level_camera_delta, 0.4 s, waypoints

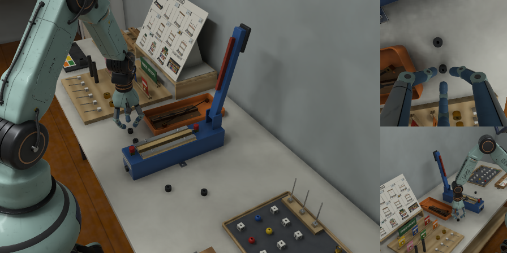R -224 815 1053, 0 100 0, -97 0 26, 29, tips 0 -23 147, 19 11 146, -19 11 147. Base. Camera 863, 0 62 78, 100 0 0

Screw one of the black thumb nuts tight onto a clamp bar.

R501531499500500500501i500500500m500500500
